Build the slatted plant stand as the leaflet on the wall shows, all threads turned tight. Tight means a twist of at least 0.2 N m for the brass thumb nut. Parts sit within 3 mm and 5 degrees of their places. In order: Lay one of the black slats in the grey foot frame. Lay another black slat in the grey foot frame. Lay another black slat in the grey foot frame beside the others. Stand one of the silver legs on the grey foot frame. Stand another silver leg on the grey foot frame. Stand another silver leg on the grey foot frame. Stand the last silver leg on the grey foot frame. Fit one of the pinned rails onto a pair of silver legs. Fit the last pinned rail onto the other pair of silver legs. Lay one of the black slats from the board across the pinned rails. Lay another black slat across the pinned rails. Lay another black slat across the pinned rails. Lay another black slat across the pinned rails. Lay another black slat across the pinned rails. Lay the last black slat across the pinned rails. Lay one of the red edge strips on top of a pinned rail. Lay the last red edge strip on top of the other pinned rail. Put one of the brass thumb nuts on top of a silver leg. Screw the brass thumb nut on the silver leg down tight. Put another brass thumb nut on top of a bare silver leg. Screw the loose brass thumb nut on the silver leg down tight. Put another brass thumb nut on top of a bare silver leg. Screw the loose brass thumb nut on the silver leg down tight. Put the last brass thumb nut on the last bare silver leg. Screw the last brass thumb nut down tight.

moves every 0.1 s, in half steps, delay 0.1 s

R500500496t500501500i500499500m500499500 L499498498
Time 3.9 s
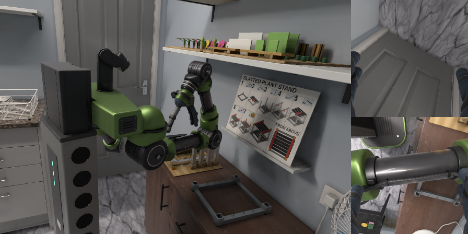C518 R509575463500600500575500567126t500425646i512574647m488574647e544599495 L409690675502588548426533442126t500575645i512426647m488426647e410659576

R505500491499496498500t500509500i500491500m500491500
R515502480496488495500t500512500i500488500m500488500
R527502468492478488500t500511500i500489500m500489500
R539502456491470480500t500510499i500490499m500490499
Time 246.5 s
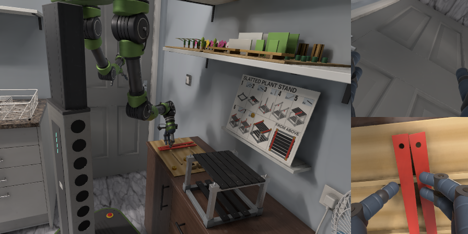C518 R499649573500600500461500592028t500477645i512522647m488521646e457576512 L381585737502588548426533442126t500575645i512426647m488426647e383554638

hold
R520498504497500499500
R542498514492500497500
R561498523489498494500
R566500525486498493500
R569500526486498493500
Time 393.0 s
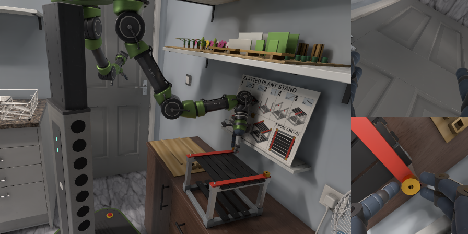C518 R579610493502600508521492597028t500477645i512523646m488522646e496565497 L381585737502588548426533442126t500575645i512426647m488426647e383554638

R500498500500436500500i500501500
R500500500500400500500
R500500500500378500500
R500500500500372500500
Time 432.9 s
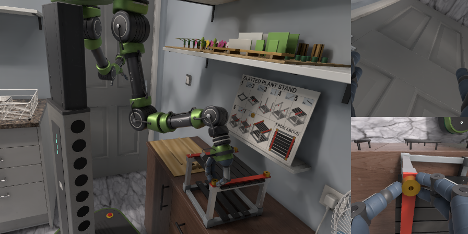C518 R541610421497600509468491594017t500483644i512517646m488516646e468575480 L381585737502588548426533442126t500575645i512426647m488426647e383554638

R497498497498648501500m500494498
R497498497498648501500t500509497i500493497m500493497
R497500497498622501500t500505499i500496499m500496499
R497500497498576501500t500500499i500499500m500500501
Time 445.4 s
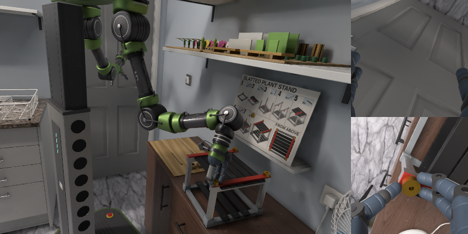C518 R541610421505600506562492578022t500480644i512519646m488520646e477572475 L381585737502588548426533442126t500575645i512426647m488426647e383554638

R502500499500384500500t500498500i500503500m500503500
R502500499500360500500t500498501i500503501
R501498497500354500500t500502501i500497501m500496500
R499500498499352498500i500497501m500496500
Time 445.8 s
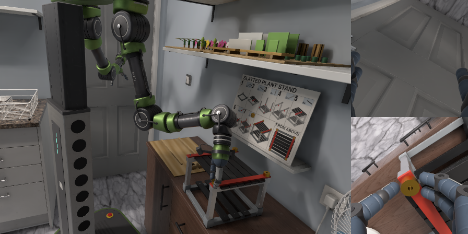C518 R541610421499600509490491599028t500478645i512522646m488522646e470575479 L381585737502588548426533442126t500575645i512426647m488426647e383554638

R501500497499378498500t500504500i500495500
R501498497498424496500t500502500i500498500m500499500
R498498496499492498500t500509497i500493498m500494498
R497500497500564500500t500515494i500488496m500489496
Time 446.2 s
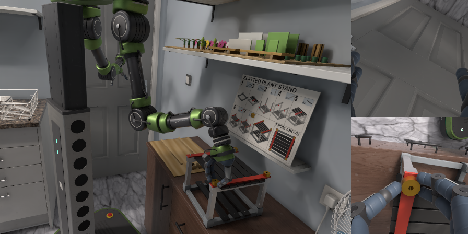C518 R541610421495600507441492581021t500481645i512518647m488519646e467576480 L381585737502588548426533442126t500575645i512426647m488426647e383554638

R495500498500614500500t500509497i500492497m500493498
R495500498500640500500i500494498
R497498497498646501500
R497498497498648501500t500509497i500493498m500493498
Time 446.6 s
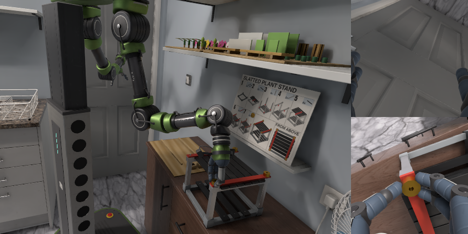C518 R541610421501600509511491599017t500483644i512516646m488517646e472574478 L381585737502588548426533442126t500575645i512426647m488426647e383554638

R497498497499624503500t500504499i500496499m500496499
R497498497499578503500t500500499i500499500m500501500
Rt500498500i500501500m500502500
R497500499500510500500t500497500i500503500m500503500
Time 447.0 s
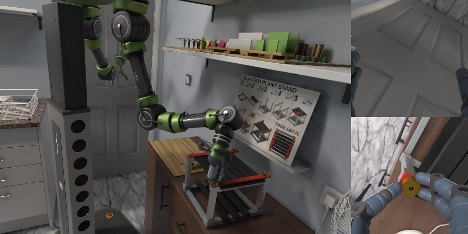C518 R541610421505600506562492578019t500482644i512517647m488519646e477572475 L381585737502588548426533442126t500575645i512426647m488426647e383554638

Rt500496500i500504500m500503500
Rm500503500
Ri500504500m500502500
Rt500498501m500502500
R499500498500492500500t500498501i500503500
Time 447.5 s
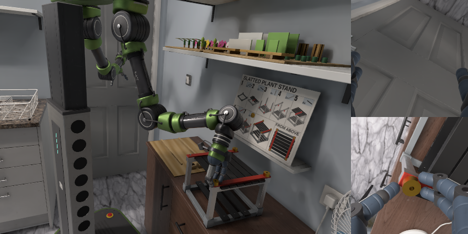C518 R541610421505600506562492578027t500478644i512522647m488522646e477572475 L381585737502588548426533442126t500575645i512426647m488426647e383554638

R501500497500452500500t500498501
R504500498500404500500
R502500499500370500500t500499500
R501498497500356500500t500504500i500496500m500497501
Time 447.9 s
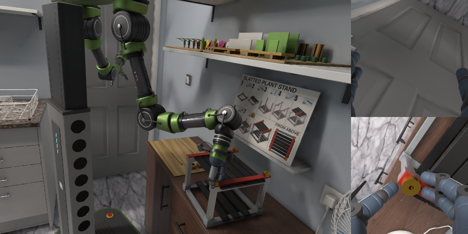C518 R541610421504600508542492590030t500476645i512524647m488523646e475573477 L381585737502588548426533442126t500575645i512426647m488426647e383554638

R499498498500354500500i500495500m500496501
R501498497499360498500t500505500i500495500
R501498497498400496500t500501500i500499500m500499500
R500500496499454498500t500507498i500495498m500494498
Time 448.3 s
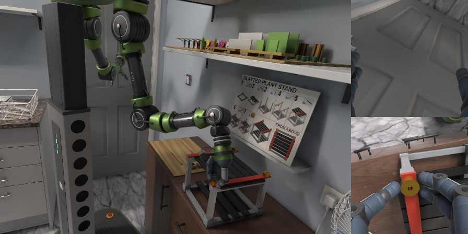C518 R541610421495600508452491587023t500480645i512519647m488520647e467576480 L381585737502588548426533442126t500575645i512426647m488426647e383554638

R498500496499530498500t500513495i500490496m500489496
R497500497500590500500t500515494i500488496m500488496
R495500498500630500500
R495498498498644501500t500512496
